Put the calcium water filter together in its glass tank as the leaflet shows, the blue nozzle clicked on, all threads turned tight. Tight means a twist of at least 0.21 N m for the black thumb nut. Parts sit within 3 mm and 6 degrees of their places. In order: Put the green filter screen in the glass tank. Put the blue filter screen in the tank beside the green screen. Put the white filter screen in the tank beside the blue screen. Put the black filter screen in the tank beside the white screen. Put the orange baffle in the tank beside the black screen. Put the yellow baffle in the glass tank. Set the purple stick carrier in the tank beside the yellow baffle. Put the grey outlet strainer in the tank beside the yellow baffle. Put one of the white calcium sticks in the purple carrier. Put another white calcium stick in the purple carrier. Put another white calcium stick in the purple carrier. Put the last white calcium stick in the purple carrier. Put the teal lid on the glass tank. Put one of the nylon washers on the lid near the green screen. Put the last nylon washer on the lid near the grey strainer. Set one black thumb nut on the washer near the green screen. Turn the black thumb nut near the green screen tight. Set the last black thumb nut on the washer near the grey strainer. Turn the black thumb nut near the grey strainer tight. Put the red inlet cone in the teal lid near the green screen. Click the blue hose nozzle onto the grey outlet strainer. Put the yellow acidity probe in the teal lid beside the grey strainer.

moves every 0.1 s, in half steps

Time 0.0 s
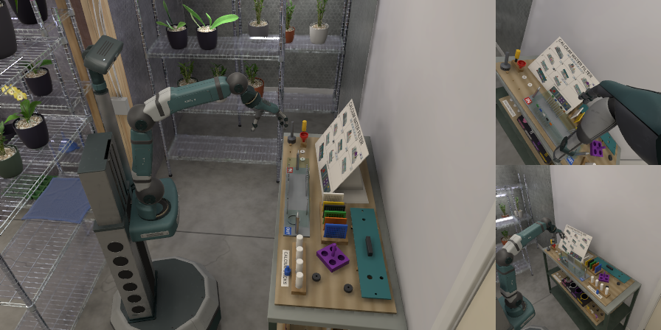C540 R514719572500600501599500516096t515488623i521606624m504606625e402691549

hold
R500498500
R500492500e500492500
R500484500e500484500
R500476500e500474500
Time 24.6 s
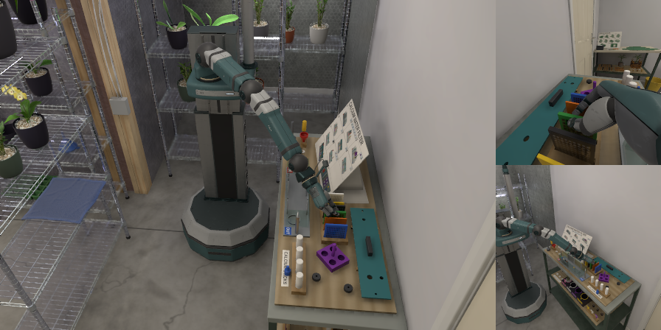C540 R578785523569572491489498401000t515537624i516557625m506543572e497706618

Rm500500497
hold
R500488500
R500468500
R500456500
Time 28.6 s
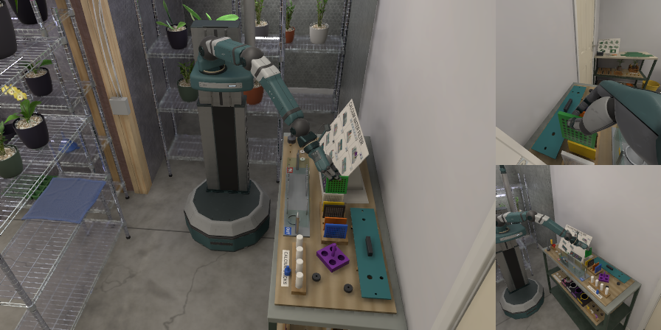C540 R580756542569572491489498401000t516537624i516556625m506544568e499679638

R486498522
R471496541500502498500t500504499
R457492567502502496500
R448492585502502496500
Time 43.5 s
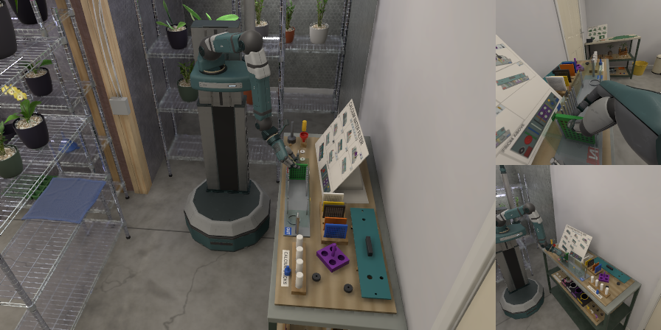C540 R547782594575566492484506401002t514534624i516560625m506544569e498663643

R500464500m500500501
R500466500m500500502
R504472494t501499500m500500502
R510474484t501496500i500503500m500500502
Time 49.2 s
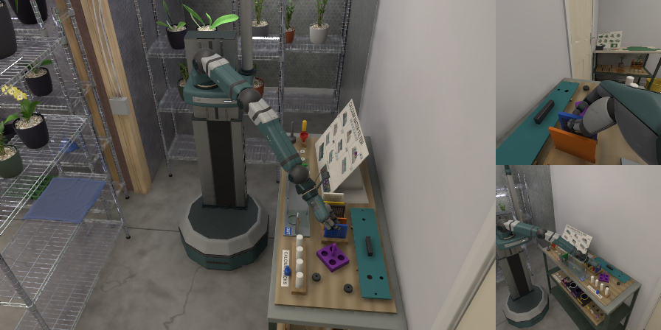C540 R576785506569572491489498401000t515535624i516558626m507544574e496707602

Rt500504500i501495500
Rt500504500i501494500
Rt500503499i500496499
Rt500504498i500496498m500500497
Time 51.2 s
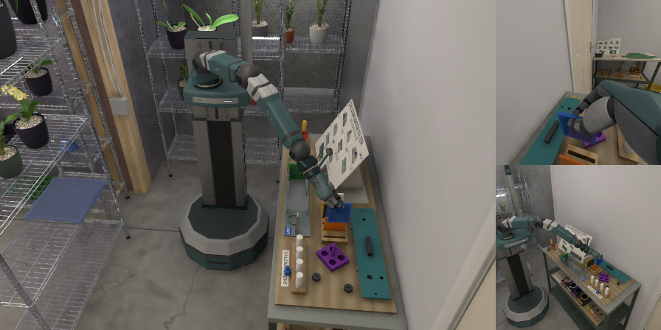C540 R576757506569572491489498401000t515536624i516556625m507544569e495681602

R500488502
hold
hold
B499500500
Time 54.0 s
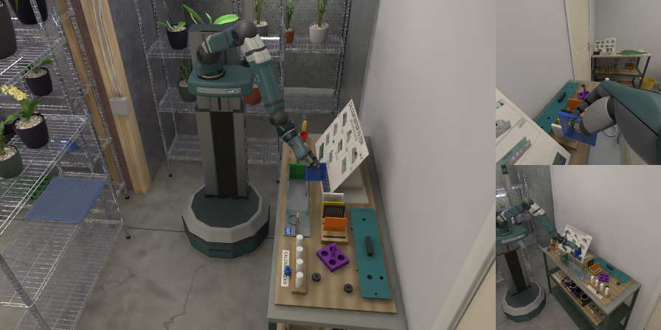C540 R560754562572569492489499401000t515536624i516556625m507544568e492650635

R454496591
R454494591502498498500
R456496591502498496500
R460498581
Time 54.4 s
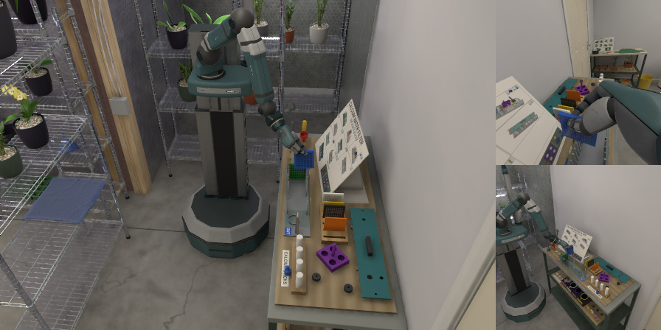C540 R551753578573568492490500401000t515536624i516556625m507544568e489641641

R469504567
R479518544
R489530524
R498524510500500500500
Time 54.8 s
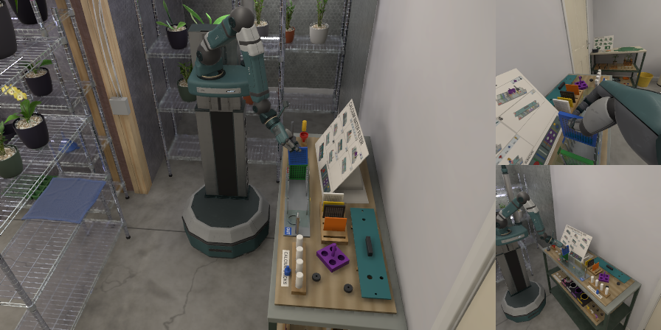C540 R546757588573568493491501400000t515536624i516556625m507544568e490640642

R502510504
R502502502500500500500
R500500500
hold
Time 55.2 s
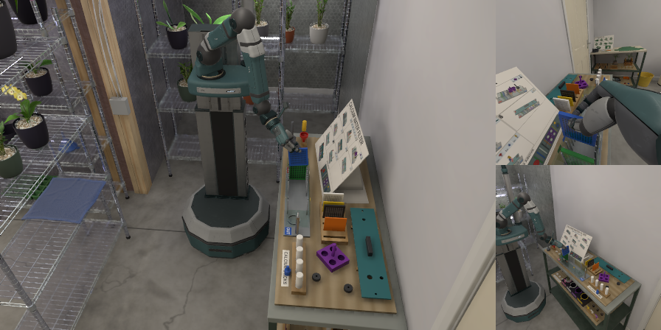C540 R546758588574567493491501400000t515536624i516556625m507544568e490641642

hold
hold
hold
R498502500500502498500
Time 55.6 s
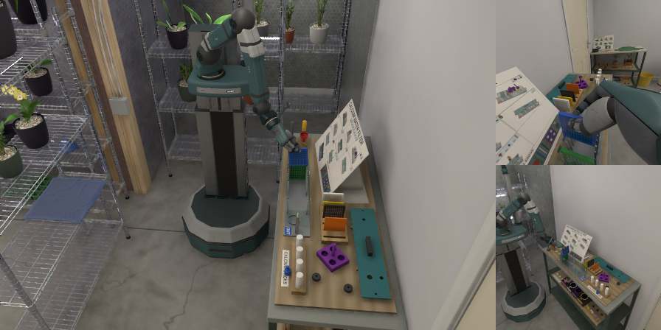C540 R546758588574567493491501400000t515536624i516556625m507544568e490641642

R498508500502502498500
R498510500502502498500
R498510498
R496508500
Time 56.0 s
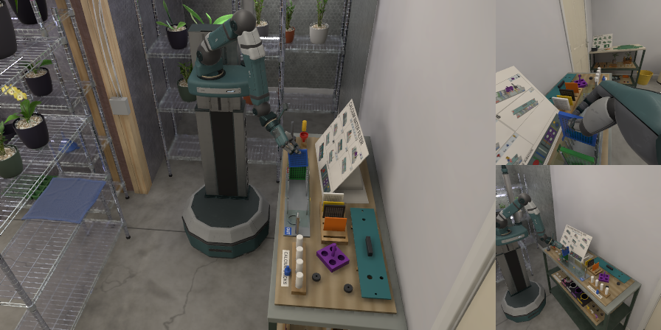C540 R546760588574566493489502401000t515536624i516556625m507544568e491643641

R492506502498500500500
R492504502
hold
R500502500
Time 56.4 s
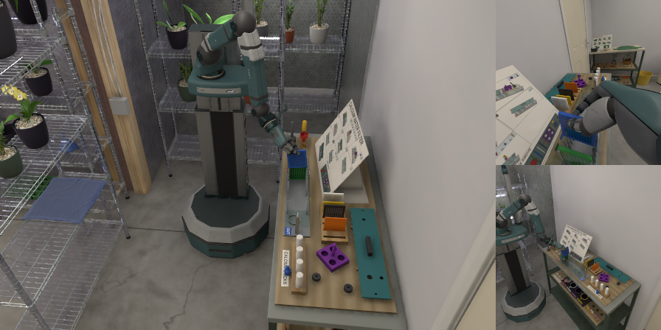C540 R545761588574566492489501401000t515536624i516556625m507544568e491643640

R502502500
R502506500
R500508500t502504499
R500510500
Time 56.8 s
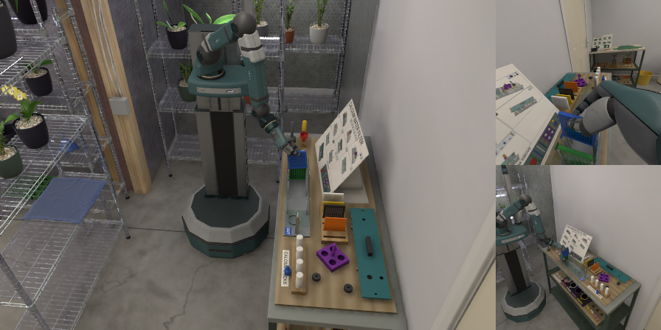C540 R545762588574566493489501401000t516536624i516556625m507544568e492644640

R500512500
R502512500
R504510498502500500500
R506510498
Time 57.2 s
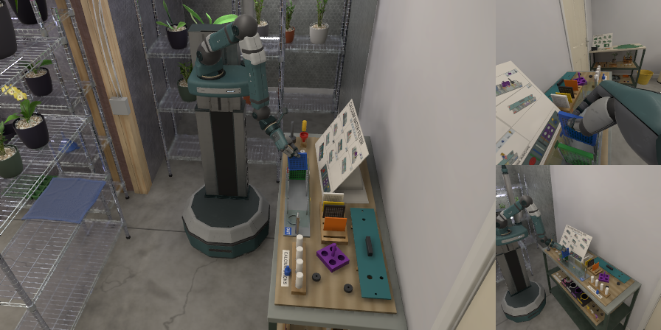C540 R546764588574567493489501401000t516537624i516556625m507544568e493646639

R506510498
R504508500
hold
hold
hold
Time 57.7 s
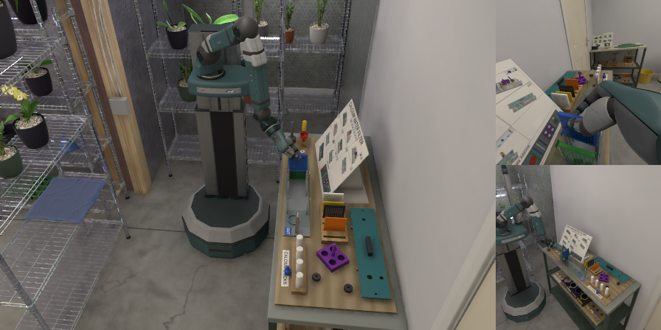C540 R546766588574566493490502401000t516537624i516556625m507544568e493648638

R504508500
R506516498
R506520498502500500500
R504524500
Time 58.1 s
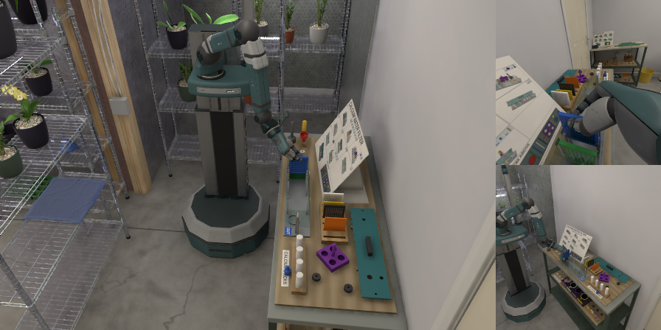C540 R547769588574566494490503401000t516537624i516556625m507544568e495650637

R500536502
R500548500
R500550498
R500542500
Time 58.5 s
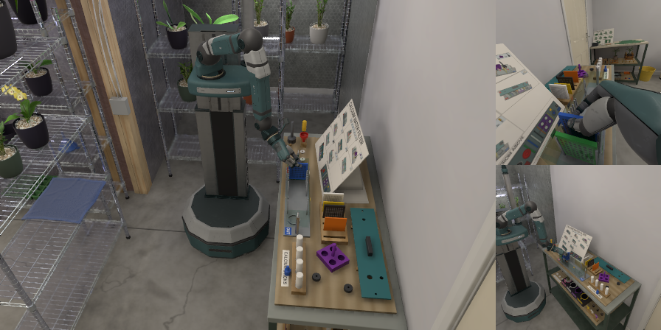C540 R548778588574566494490503401000t516537624i516556625m507544568e498658634

R498528500
R498518500
R498514500
R500514500t500503500i500498500
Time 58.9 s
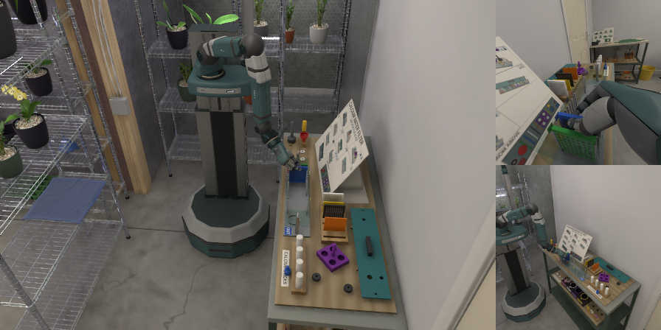C540 R547783588575566494490503401000t516537624i516556625m507544568e499662632

R500510500t500501500i500499500
Rt500499500i500501500
R498500500t500498500
hold
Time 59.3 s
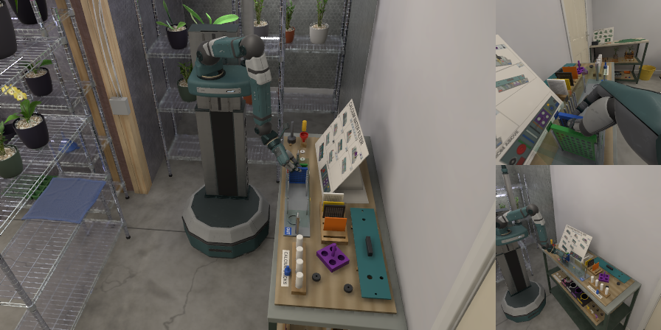C540 R547783588575566494490503401000t515535624i516557625m507544568e499664632

R498500498i500501500
R500500498
hold
hold
hold
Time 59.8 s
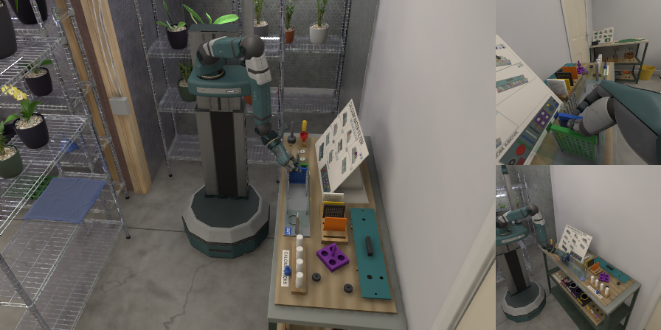C540 R548784587574567494490503401001t515535624i516558625m507544568e499664632

R498484500
R498470500
R500464500i500501500m500500501
R502466500m500500502
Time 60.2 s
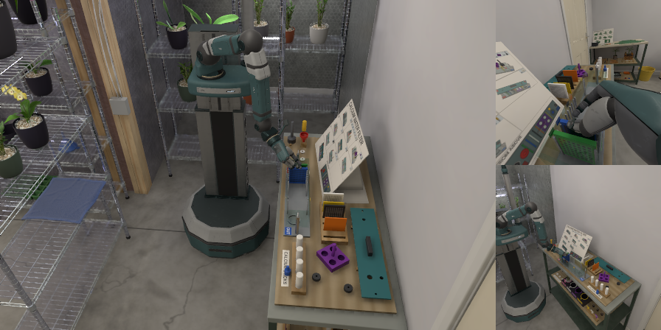C540 R547778587574566494490502401001t516535624i516558625m507544569e498659633

R506470494t500499500i500502500m500499503
R512474484500500498500t500496500i499504500m500499504
R527484465498500498500
R541494447498500498500
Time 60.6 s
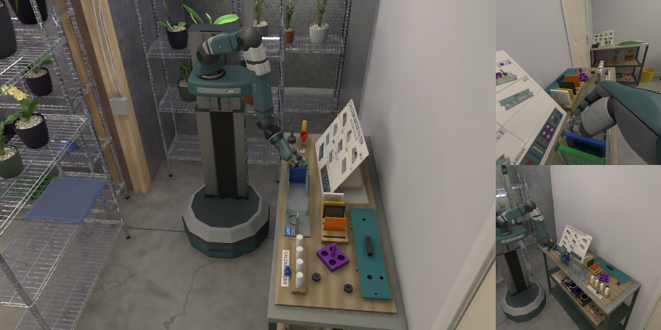C540 R550774584575566493489502401005t515532624i516561625m507543572e497656634

R556500427498502496500m500501502
R564500413496502496500i500501500
R568500407496502496500
R568500405496502496500
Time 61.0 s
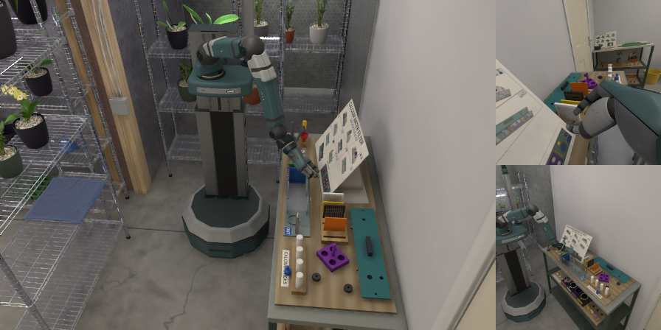C540 R564774567577564492489501401007t515531624i515563625m507544574e499664631

R568500407496502496500
R564500409496502496500
R554500423496502496500
R537500441498502496500
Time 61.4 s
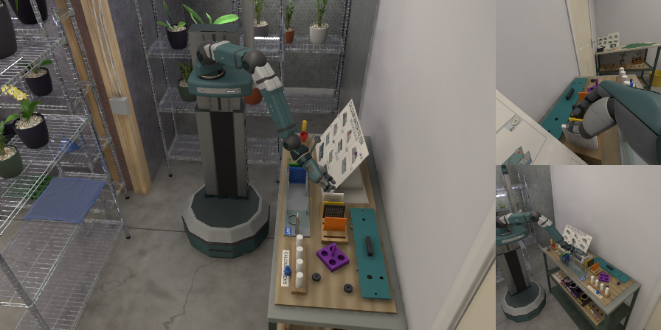C540 R578774550578562490488499401007t515531624i515563625m507544574e501678628

R519500466
hold
hold
hold
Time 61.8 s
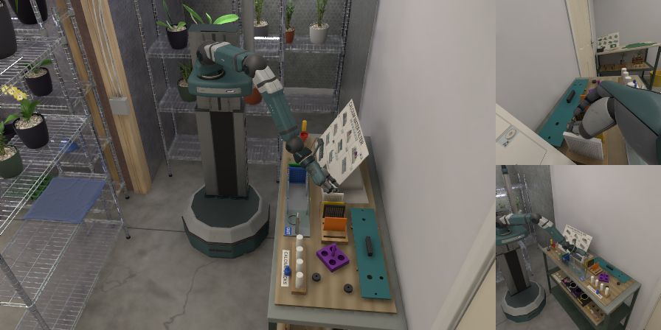C540 R580774545579561489487499401007t515531624i515563625m507544574e502682628

hold
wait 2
R500516508
R500532514
R500536516500498500500
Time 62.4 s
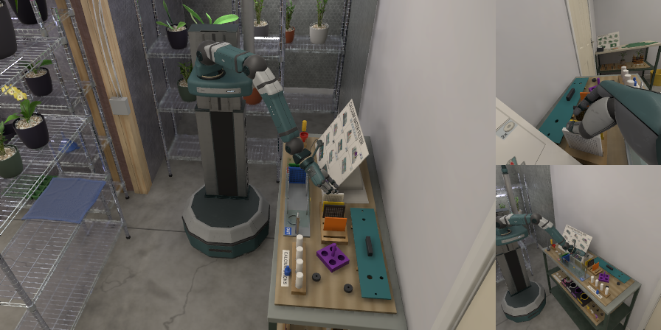C540 R580776546579561489488499401007t515531624i515563625m507544574e502684627

R500528510
R500526506
R500524502
R500522500
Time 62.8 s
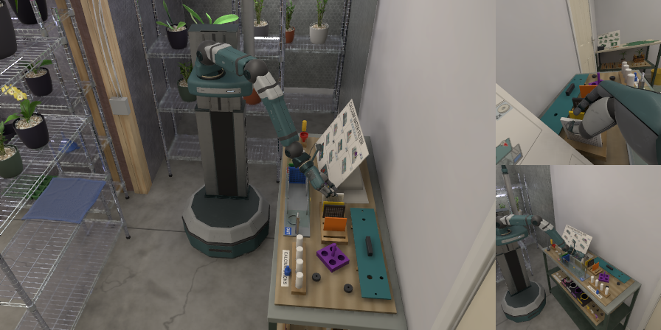C540 R580783548579561490488499401007t515531624i515563625m507544574e503688627

R500516500
R498508500
hold
hold
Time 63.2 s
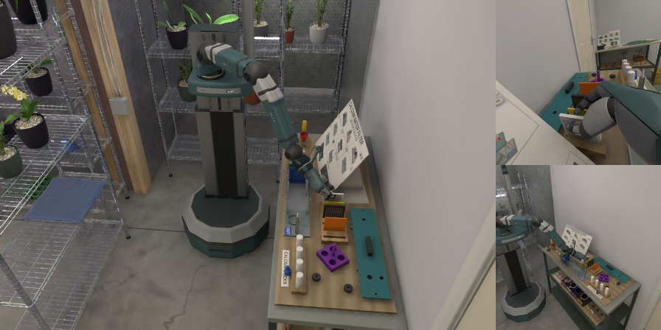C540 R580785548579561490488499401007t515531624i515563625m507544574e503690627

Rt500504500i501496500
hold
Ri500495500
Rt500504500i500495500
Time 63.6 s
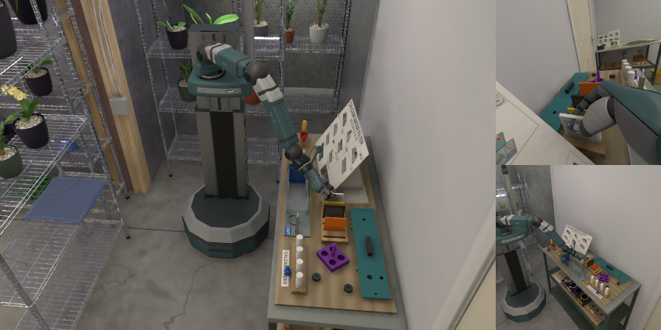C540 R580785548579561490488499401001t516535624i516558625m507544574e503690627

Rt500504500i500496500
Ri501495500
Rt499501499i500498499
Rt500503499i501496499m500500498
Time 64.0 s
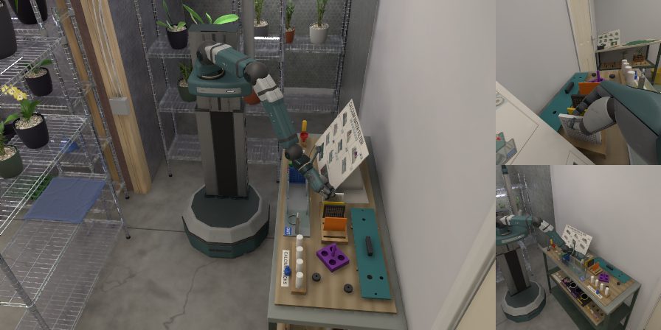C540 R580785548579561490488499401000t515536624i516556626m507544574e503690627

Rm500500497
Rt501505499i501495499
R500500500498500498500t500505499m500500497
Rm500500497
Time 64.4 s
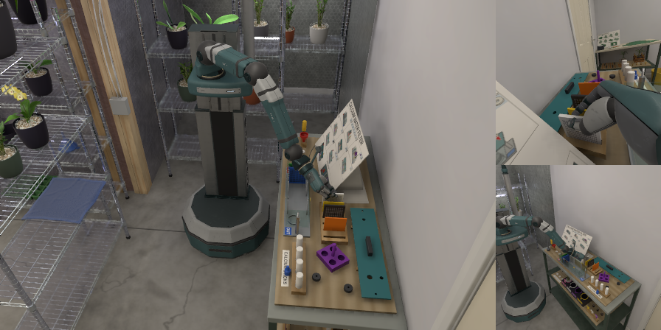C540 R580785548579560490488498401000t516536624i516556626m507544571e503690627

R500500500500500500500
R500488500
R500466500
R500454500
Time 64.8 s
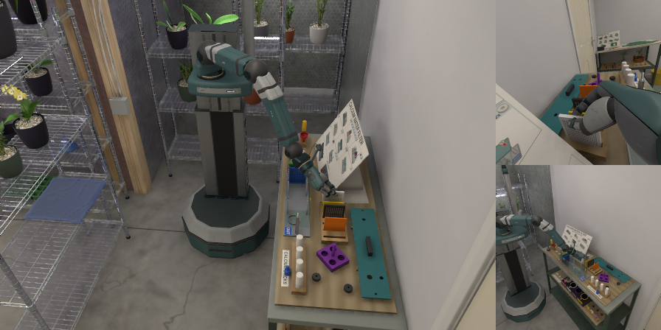C540 R580781548579560490488498401000t515536624i516556626m507544569e503688627

R500456502
R496464506
R492464510
R486448518
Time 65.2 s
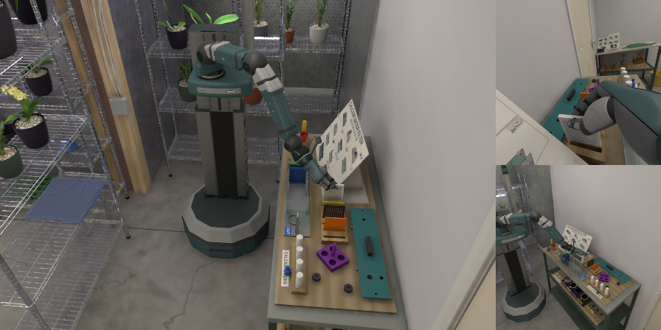C540 R579773549579560489488498401000t515536624i516556626m507544569e502679628

R477424528
R473418531
R475430527
R486454518
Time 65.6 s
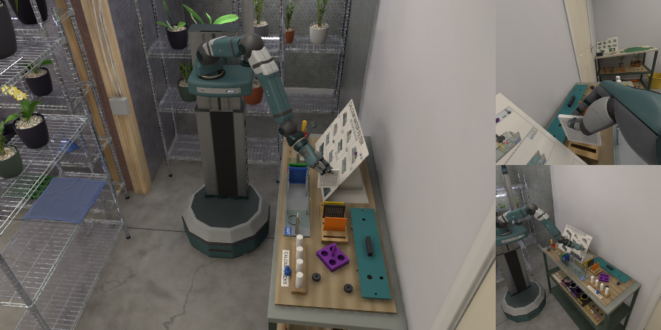C540 R573758555579560489488498401000t515536624i516556626m507544569e498662632

R496480508
hold
Rt501504499m500500499
hold
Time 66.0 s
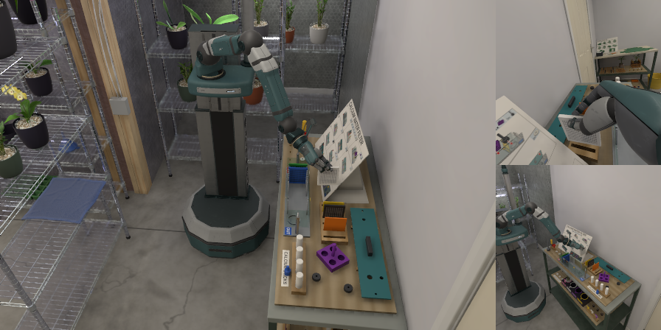C540 R573756555579560489488498401000t515536624i516556626m507544569e498660633

B496500500
B483500500
B467500500
B454500500
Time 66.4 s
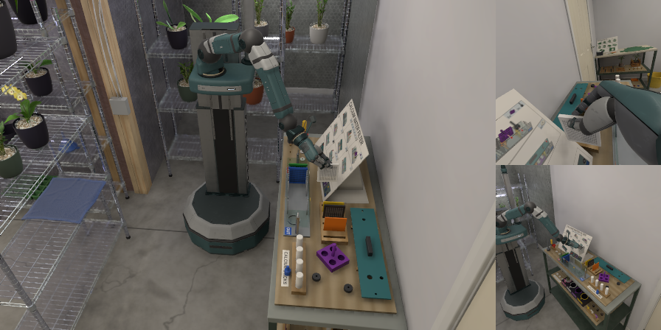C540 R574757564579560490488498401000t515536624i516556626m507544568e498660639

B450500501
B455500501
B468500500
B485500500
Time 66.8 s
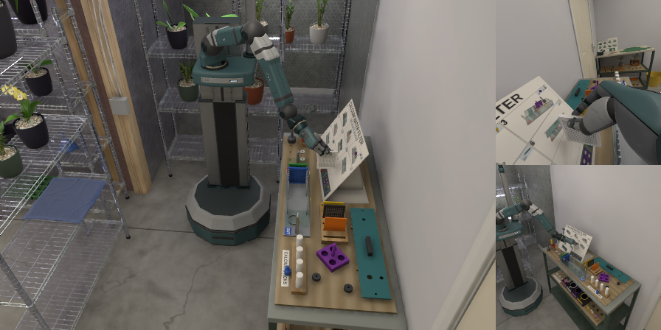C540 R576756582579560489488498401000t515536624i516556626m507544568e500660658

R498502496
hold
hold
hold
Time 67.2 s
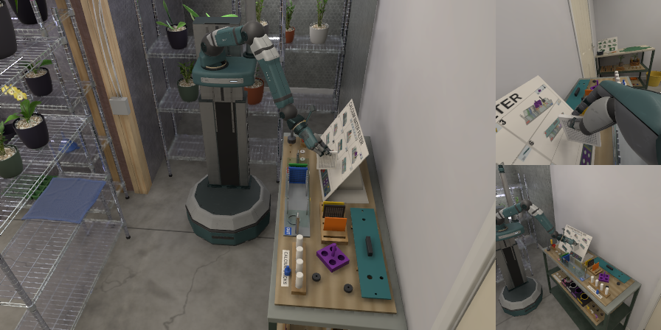C540 R576756581579560489488498401000t515536624i516556626m507544568e500660658

hold
hold
hold
hold
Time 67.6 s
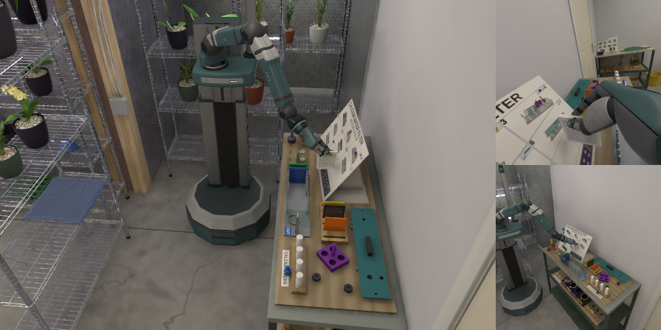C540 R576756581579560490488498401000t515536624i516556626m507544568e500660658

hold
hold
R476496499502502504500
R450492501502504508500
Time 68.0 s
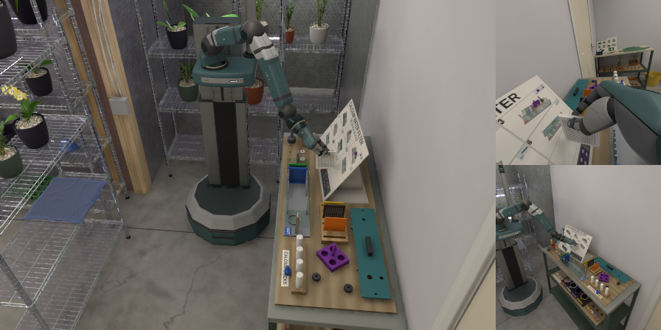C540 R573756581578562489487499401000t515536624i516556626m507544568e499659658

R422486502504506512500
R408484500504506514500
R408486500504506514500
R420494500504506512500
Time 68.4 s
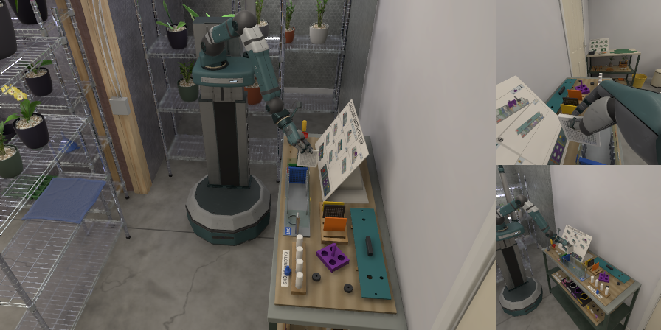C540 R555753581571569487483499401000t515536624i516556626m507544568e492649659

R446512501504504510500
R470528499
R488524498
R496510498
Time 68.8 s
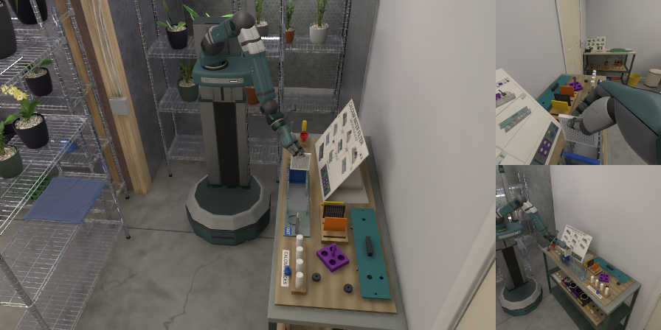C540 R549757581569572487482500402000t515536624i516556626m507544568e489649658

hold
hold
hold
hold
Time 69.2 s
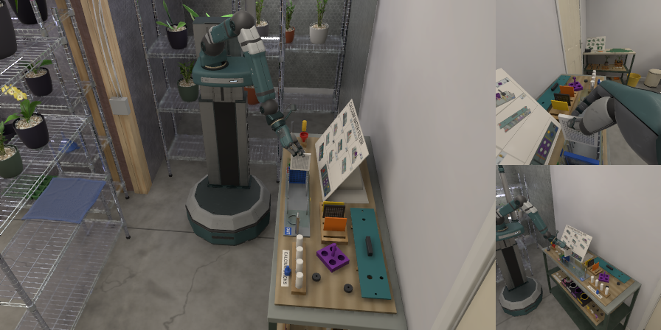C540 R549758581569572487482500402000t515536624i516556626m507544568e489649658

hold
R500498500502500502500
R498502498506498508500
R498504494508496514500
